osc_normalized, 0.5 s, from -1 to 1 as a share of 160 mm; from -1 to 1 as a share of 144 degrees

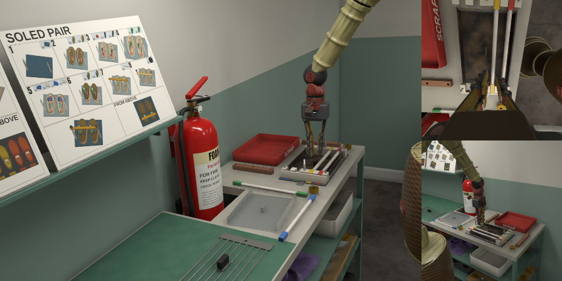R 468 -192 95, 1 0 -100, -97 23 -1, 18. Base. Camera 463 1263 645, 25 -91 -32, -97 -23 -9

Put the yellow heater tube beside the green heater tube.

[-0.027, -0.045, -0.140, 0.000, -0.001, -0.018, 0.73, 0.000, 0.000, 0.000]
